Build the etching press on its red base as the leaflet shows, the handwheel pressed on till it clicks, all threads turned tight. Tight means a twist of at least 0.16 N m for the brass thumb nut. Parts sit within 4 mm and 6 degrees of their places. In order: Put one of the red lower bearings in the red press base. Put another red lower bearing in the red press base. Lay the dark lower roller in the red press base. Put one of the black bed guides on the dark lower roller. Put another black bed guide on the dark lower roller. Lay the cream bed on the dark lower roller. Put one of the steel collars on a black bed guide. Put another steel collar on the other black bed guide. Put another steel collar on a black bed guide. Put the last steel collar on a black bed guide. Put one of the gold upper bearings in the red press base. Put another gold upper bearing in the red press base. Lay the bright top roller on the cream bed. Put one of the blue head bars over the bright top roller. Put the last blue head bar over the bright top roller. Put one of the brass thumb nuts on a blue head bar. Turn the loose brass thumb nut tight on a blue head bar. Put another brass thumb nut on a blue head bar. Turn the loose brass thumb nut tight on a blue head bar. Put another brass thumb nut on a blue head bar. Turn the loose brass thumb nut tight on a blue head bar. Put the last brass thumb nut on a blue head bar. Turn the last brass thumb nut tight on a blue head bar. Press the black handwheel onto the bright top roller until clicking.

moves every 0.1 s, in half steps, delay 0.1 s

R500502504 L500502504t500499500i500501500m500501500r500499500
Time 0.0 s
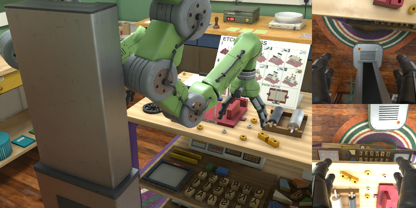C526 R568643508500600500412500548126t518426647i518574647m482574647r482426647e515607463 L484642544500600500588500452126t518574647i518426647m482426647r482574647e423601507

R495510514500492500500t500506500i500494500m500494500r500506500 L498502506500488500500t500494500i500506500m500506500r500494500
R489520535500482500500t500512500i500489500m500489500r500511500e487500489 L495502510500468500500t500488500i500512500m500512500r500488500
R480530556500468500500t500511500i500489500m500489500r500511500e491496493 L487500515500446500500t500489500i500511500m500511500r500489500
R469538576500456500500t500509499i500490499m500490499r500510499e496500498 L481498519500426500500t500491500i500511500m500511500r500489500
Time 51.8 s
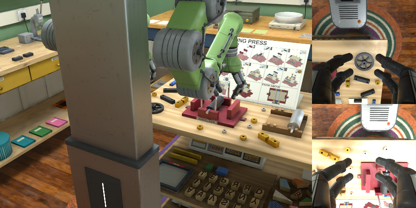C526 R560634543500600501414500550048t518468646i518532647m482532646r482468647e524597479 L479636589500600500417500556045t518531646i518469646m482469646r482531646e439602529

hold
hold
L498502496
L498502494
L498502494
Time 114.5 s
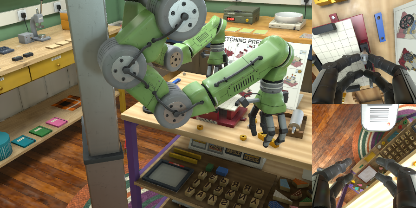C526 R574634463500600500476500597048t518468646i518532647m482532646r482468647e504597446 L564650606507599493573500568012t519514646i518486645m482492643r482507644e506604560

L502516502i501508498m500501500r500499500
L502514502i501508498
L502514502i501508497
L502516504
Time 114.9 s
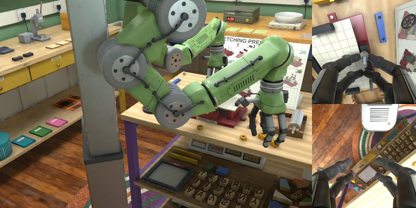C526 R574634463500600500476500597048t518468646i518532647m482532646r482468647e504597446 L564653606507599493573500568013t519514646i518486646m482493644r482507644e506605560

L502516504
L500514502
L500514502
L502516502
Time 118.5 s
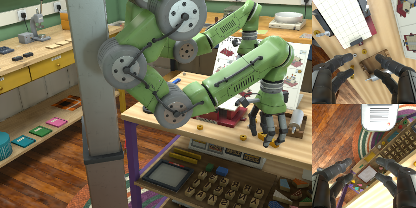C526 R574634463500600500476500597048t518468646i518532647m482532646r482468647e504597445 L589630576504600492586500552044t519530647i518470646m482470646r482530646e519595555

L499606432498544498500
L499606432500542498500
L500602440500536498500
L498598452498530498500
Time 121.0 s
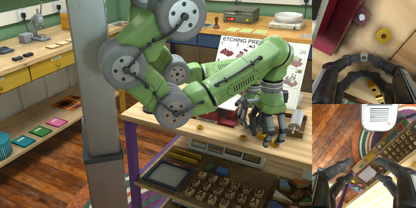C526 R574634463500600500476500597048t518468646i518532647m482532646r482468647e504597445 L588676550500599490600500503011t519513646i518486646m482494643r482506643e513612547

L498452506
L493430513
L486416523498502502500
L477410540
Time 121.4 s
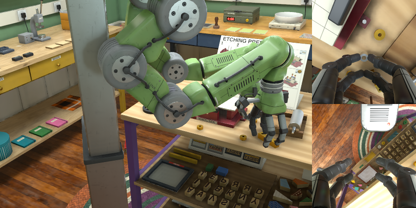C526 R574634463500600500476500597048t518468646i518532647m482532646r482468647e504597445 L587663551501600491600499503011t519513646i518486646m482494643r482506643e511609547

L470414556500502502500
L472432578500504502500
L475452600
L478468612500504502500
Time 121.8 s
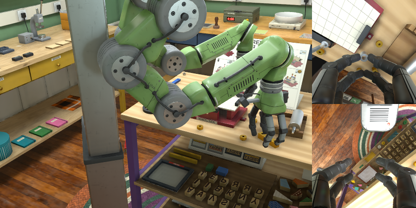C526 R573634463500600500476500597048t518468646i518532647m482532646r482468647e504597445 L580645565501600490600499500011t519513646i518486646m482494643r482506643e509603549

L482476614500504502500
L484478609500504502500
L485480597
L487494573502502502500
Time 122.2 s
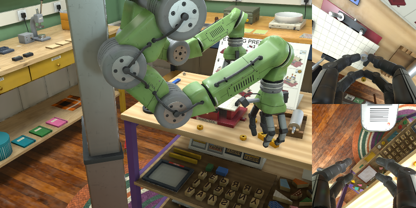C526 R574634463500600500476500597048t518468646i518532647m482532646r482468647e504597446 L576639588500599489600499498011t519513646i518486646m482494643r482506643e512596557

L494508549502502502500
L498510524
hold
hold
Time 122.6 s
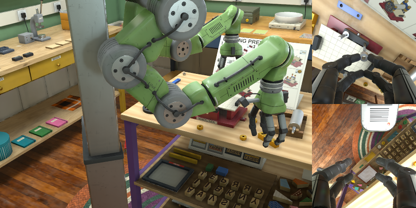C526 R574634463500600500476500597048t518468646i518532647m482532646r482468647e504597446 L574639597500599490600500497011t519513646i518486646m482494643r482506643e514594562

hold
hold
L502506504
L504510504
L506514504
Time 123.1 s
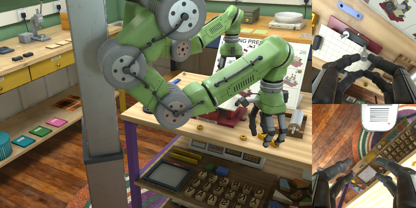C526 R574634463500600500476500597048t518468646i518532647m482532646r482468647e504597445 L574639597500600490600500497011t519513646i518486646m482494643r482506643e514594561

L504514504
L502514504
L502516504
L504516502
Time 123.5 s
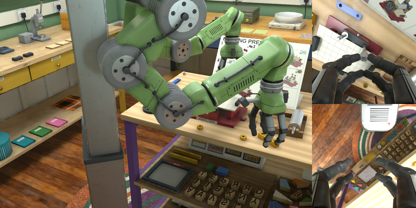C526 R574634463500600500476500597048t518468646i518532647m482532646r482468647e504597445 L575641597499600490600500497011t519513646i518486646m482494643r482506643e514595561

L504514502
L502514504
L502514504
L502516504
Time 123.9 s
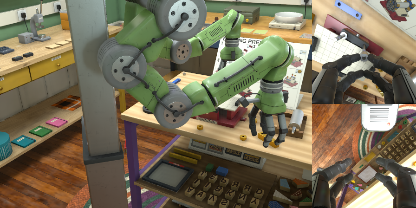C526 R574634463500600500476500597048t518468646i518532647m482532646r482468647e504597445 L575643597499600490600500497011t519513646i518486646m482494643r482506643e514597561

L502516502
L502516502
L502514504
L502514504
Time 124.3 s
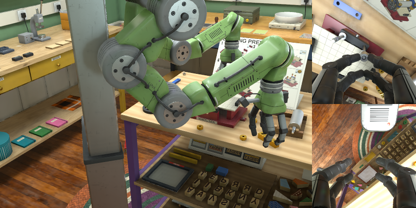C526 R574634463500600500476500597048t518468646i518532647m482532646r482468647e504597445 L575646597499600490600500497011t519513646i518486646m482494643r482506643e514598561

L502516502
L502516502
L502516504
L502516504
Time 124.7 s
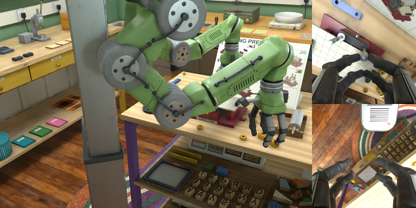C526 R574634463500600500476500597048t518468646i518532647m482532646r482468647e504597445 L575648597500600490600500497011t519513646i518486646m482494643r482506643e514599561

L502516502
L502514502
L502514502
L502516504
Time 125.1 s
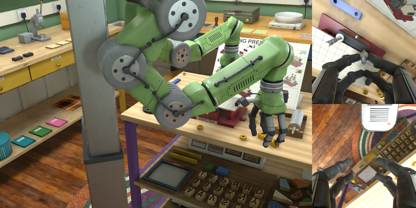C526 R574634463500600500476500597048t518468646i518532647m482532646r482468647e504597445 L575650597500600490600500497011t519513646i518486646m482494643r482506643e514600561

L502516504
L502514504
L502514502
L502516502
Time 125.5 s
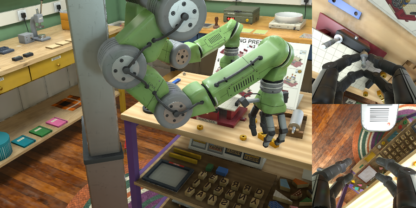C526 R574634463500600500476500597048t518468646i518532647m482532646r482468647e504597445 L575653597499600490600500497011t519513646i518486646m482494643r482506643e514601561

L502516504
L502514504
L502514502
L502516502
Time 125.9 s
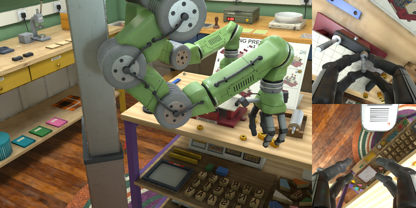C526 R574634463500600500476500597048t518468646i518532647m482532646r482468647e504597445 L575655597500600490600500497011t519513646i518486646m482494643r482506643e513602561

L502516504
L502514504
L502514502
L502516502
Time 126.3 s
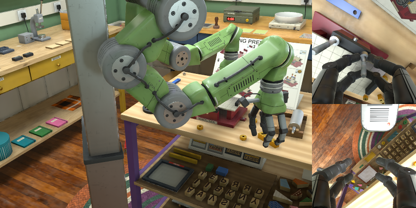C526 R574634463500600500476500597048t518468646i518532647m482532646r482468647e504597445 L575657597500600490600500497011t519513646i518486646m482494643r482506643e513603561

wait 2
Lt500491496i500513495m500506497r500494497
L502504504t500497499i500504499m500502499r500498499
Lt500501500i500499500m500499500r500501500
Lt500501500i500499500m500499500r500501500
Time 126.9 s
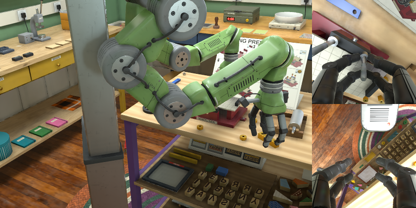C526 R574634463500600500476500597048t518468646i518532647m482532646r482468647e504597445 L575659597500600490600500497013t519514646i518485646m482494643r482506643e513603561

Lt500502500i500498500m500498500r500502500
Lt500502500i500498500m500498500r500502500
Lt500505500i500494500m500492501r500508501
Lt500506500i500491500m500489502r500511502
Li500491500m500489502r500511502
Li500492501m500492502r500508502
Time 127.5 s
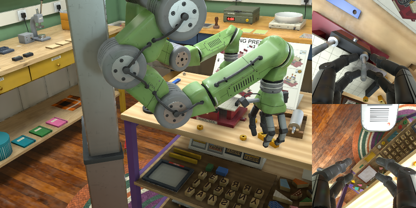C526 R574634463500600500476500597048t518468646i518532647m482532646r482468647e504597445 L575659597500600490600500497022t519519646i518481646m482488644r482512644e513603561

R502502502500498500500 Lt500503501i500494501m500494502r500506502
R502502502500482500500 L502502502t500508500i500490500m500490501r500510501
R502502502500462500500 L502498502t500507500i500490500
R500500502500438500500 L502476504i500497500
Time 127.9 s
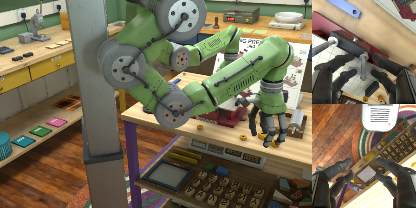C526 R574634463500600500471500596048t518468646i518532647m482532646r482468647e504597445 L575658597500600490600500497038t519525647i518471646m482476646r482524646e513603561

R500500502500420500500 L502454504i500502500
R500498500500412500500e492494499 L505432514i500504500
R500498500498408500500e494502500 L506422530e504474502
R502498500498404500500 L500430558
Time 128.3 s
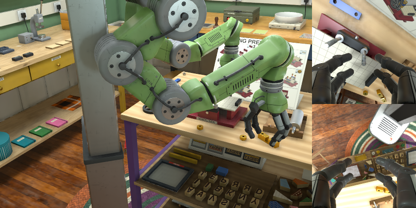C526 R573634462500600501425500566048t518468646i518532647m482532646r482468647e503595445 L575648598500600491600500497045t519530646i518468646m482470646r482530646e514599561

R502500502500404500500e492496499 L490454587
R500498502500406500500e492500499 L463490597
R500498502498406500500e492498499 L434526591500498500500
R500498500498404500500e492498499 L420544588e463496517
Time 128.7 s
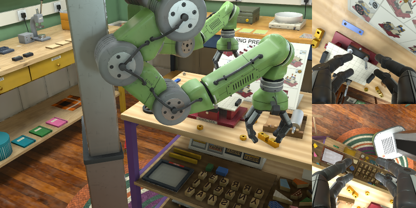C526 R573633462500600500400500510048t518468646i518532647m482532646r482468647e503595445 L573637611500600490600500497044t519530646i518469646m482470646r482530646e517593570

R500498498500404500500e492500501 L418546586
R500500500500410500500 L420546586
R502502500500418500500e492492499 L420548584500498502500
R502500502500434500500e494498500 L422546586e483502513
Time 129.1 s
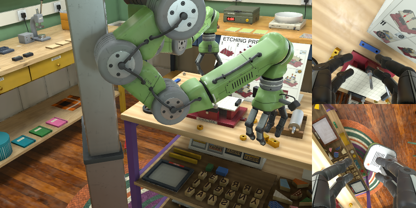C526 R572632461500600500423500436048t518468646i518532647m482532646r482468647e503594445 L554646632500599490600499498044t519530646i518469646m482470646r482530646e511593577

R502500502500452500500 L420548586
R502502502498474500500 L420546588
L420546588502498500500
L422546584
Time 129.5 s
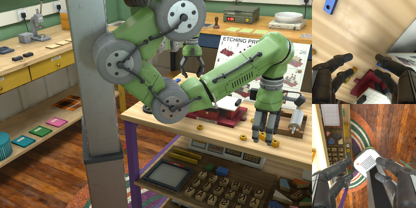C526 R573631461500600500452500412048t518468646i518532647m482532646r482468647e503594445 L536655650500599489600500499044t519530646i518469646m482470646r482530646e507593588

R502502504 L427544577
L445534564
L463526547
L482516525
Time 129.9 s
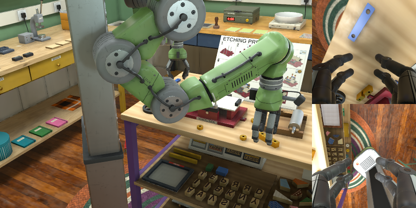C526 R572631461500600500452500412048t518468646i518532647m482532646r482468647e503593445 L521663665500599489600500500044t519530646i518469646m482470646r482530646e503590600

hold
L502506506
hold
hold
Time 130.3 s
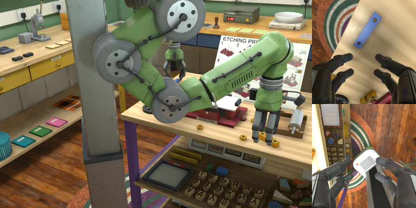C526 R573631461500600500452500412048t518468646i518532647m482532646r482468647e503593445 L518664668500599490600500500044t519530646i518469646m482470646r482530646e502589603

hold
R502502504 L502506506
R504504506 L503506508
R506504506
hold
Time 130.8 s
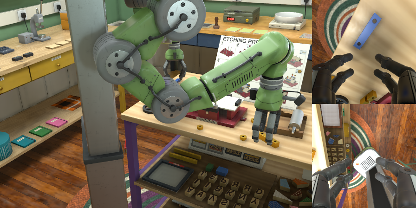C526 R573631461500600500452500412048t518468646i518532647m482532646r482468647e503594445 L518665669500600490600500500044t519530646i518469646m482470646r482530646e502589603

R502502504
hold
hold
B496502497
B490505492
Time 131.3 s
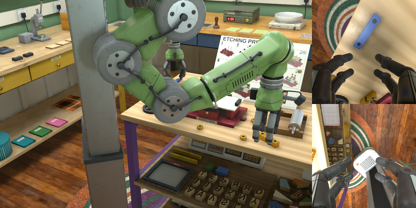C526 R573631462500600500452500412048t518468646i518532647m482532646r482468647e503594445 L518665669500600490600500500044t519530646i518469646m482470646r482530646e502589603

B482510487
R496500504500500500500 L496506506 B475514483
B468518478
B462521473
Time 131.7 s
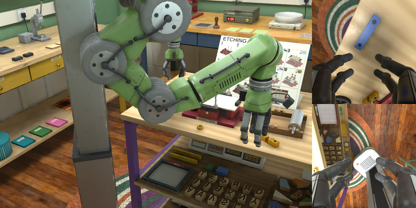C526 R563632460500600500448500414048t518468646i518532647m482532646r482468647e494593447 L517664669499600490600500495044t519530646i518469646m482470646r482530646e498589605

B456524469
B452527466
B448531463
B445533460
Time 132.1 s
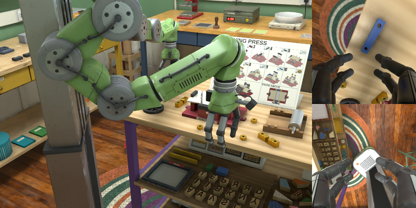C526 R538631460500600500440500420048t518468646i518532647m482532646r482468647e470593453 L512665672499599490599500486044t519530646i518469646m482470646r482530646e489589610

L503508508 B442534458
B441535457
B440536456
B439537456
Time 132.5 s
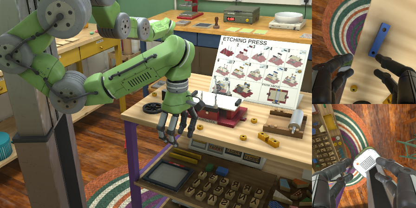C526 R505631463500600500431500428048t518468646i518532647m482532646r482468647e439593464 L507665677498599490596500473044t519530646i518469646m482470646r482530646e477589617

B440536457
L507508508 B442535458
B445533460
B448531463
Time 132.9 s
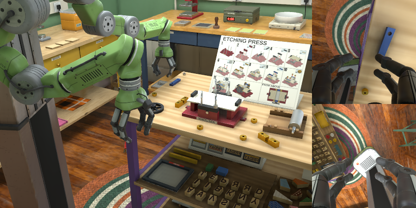C526 R473631470500600500422500438048t518468646i518532647m482532646r482468647e407593480 L503665682496599491592500461044t519530646i518469646m482470646r482530646e465589627

B452528466
L506506504 B457525469
B463522473
B469518477
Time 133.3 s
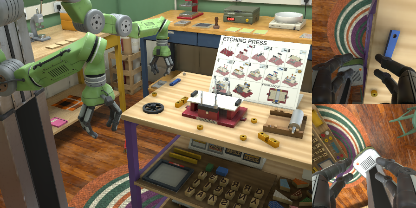C526 R449631479500600500416500446048t518468646i518532647m482532646r482468647e384593496 L500665687495599491588500452044t519530646i518469646m482470646r482530646e457589636

B475514482
B482510487
B490506493
B496503496
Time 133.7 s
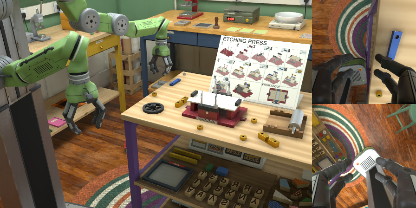C526 R438631484500600500413500450048t518468646i518532647m482532646r482468647e372593505 L499665689495599491585500448044t519530646i518469646m482470646r482530646e453589641

B497508495
B493518488
B489530481
B485540475
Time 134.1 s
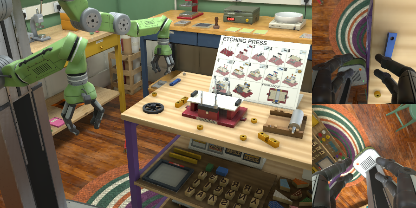C526 R436632486500600501412500452048t518468646i518532647m482532646r482468647e370593510 L503664690494600492584500445044t519530646i518469646m482470646r482530646e454589644

B482548471
B481551468
B482552467
L510506495 B483549468
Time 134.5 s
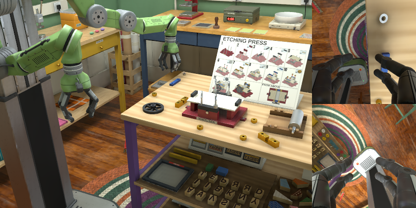C526 R429631506500600499408500460048t518468646i518532647m482532646r482468647e365593532 L514665703494599492579499438044t519530646i518469646m482470646r482530646e461589659

B484545471
B486537476
B490527482
B494515490
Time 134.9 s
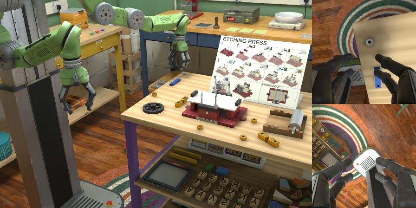C526 R425631520500600500405500468048t518468646i518532647m482532646r482468647e364593553 L526665709493599493573500432044t519530646i518469646m482470646r482530646e469589670

L502502498
hold
L504502496
hold
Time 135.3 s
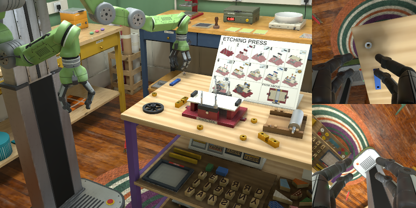C526 R424631521500600500405500469048t518468646i518532647m482532646r482468647e364593557 L527665709493600493573500431044t519530646i518469646m482470646r482530646e470589673

hold
hold
hold
hold
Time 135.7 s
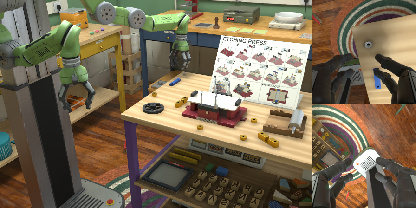C526 R425631522500600500405500469048t518468646i518532647m482532646r482468647e363593557 L527665710493599492573500431044t519530646i518469646m482470646r482530646e471589673

hold
R504504498 L514520499
L522536502
L527540506
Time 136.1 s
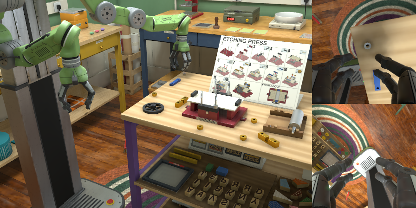C526 R424631521500600500405500469048t518468646i518532647m482532646r482468647e363593557 L528667709493599493573500431044t519530646i518469646m482470646r482530646e471589673

L525536506
L518524505
hold
hold
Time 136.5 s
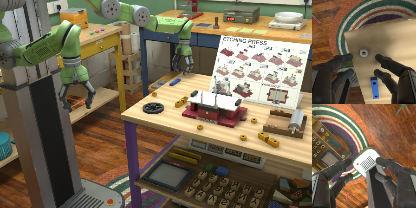C526 R425631522500600500405500469048t518468646i518532647m482532646r482468647e363593557 L531672710493599492573500431044t519530646i518469646m482470646r482530646e476587675

hold
L506522506t500498500i500502500m500503500r500497500
L509536507502502500500t500492500i500508500m500508500r500492500
L509532507t500489500i500511500m500512500r500488500
